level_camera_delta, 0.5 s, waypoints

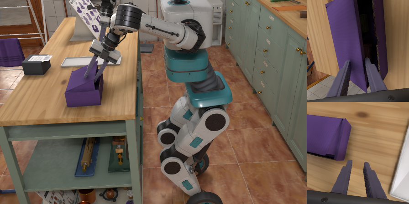R -300 615 1644, -23 93 -28, -14 25 96, 28. L -312 651 1382, -55 83 -5, 83 55 6, 34. Base. Camera 762, -2 50 87, 100 4 0

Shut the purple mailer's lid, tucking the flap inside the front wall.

R500500500500500500500 L508502500501500486526 B500500500
